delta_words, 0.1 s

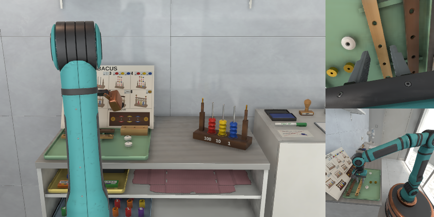R -314 539 1397, 0 100 0, 1 0 100, 38. Camera 599, 0 31 95, 100 0 0

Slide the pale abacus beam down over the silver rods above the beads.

R down 8 away 1
